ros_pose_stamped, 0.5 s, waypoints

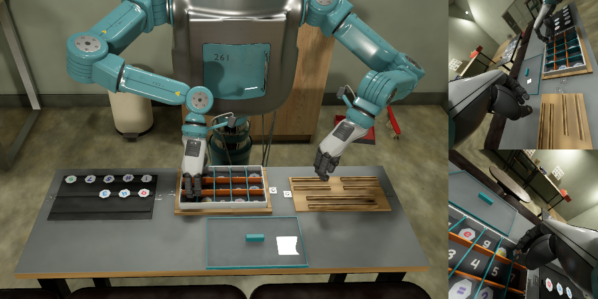R 516 -115 49, 2 0 -100, 98 -22 2, 9, tips 16 35 123, 24 57 124, 6 62 125. L 528 202 118, 0 0 -100, -64 77 0, 12, tips 13 -33 124, 21 -61 125, 4 -61 125. Base. Camera 1209 -75 784, -75 3 -66, 3 100 1
right_pose: {position: {x: 0.5160, y: -0.1149, z: 0.0487}, orientation: {x: 0.781, y: 0.624, z: 0.005, w: 0.006}}
right_gripper: {position: 0.0089}
right_thumb: {thumb_x: 0.0156, thumb_y: 0.0354, thumb_z: 0.1232}
right_index: {index_x: 0.0235, index_y: 0.0570, index_z: 0.1245}
right_middle: {middle_x: 0.0064, middle_y: 0.0616, middle_z: 0.1246}
left_pose: {position: {x: 0.5281, y: 0.2023, z: 0.1177}, orientation: {x: 0.342, y: -0.940, z: 0.001, w: 0.001}}
left_gripper: {position: 0.0125}
left_thumb: {thumb_x: 0.0130, thumb_y: -0.0333, thumb_z: 0.1242}
left_index: {index_x: 0.0209, index_y: -0.0610, index_z: 0.1252}
left_middle: {middle_x: 0.0041, middle_y: -0.0607, middle_z: 0.1251}
base: {forward: 0.0000, left: 0.0000, turn_left: 0.000}

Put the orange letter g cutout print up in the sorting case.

right_pose: {position: {x: 0.5207, y: -0.0523, z: 0.0413}, orientation: {x: 0.795, y: 0.606, z: 0.005, w: 0.007}}
right_gripper: {position: 0.0000}
right_thumb: {thumb_x: 0.0166, thumb_y: 0.0450, thumb_z: 0.1199}
right_index: {index_x: 0.0225, index_y: 0.0531, index_z: 0.1231}
right_middle: {middle_x: 0.0062, middle_y: 0.0556, middle_z: 0.1224}
left_pose: {position: {x: 0.5281, y: 0.2023, z: 0.1178}, orientation: {x: 0.342, y: -0.940, z: 0.002, w: 0.001}}
left_gripper: {position: 0.0128}
left_thumb: {thumb_x: 0.0131, thumb_y: -0.0334, thumb_z: 0.1239}
left_index: {index_x: 0.0210, index_y: -0.0615, index_z: 0.1252}
left_middle: {middle_x: 0.0043, middle_y: -0.0608, middle_z: 0.1256}
base: {forward: -0.0001, left: 0.0001, turn_left: 0.000}
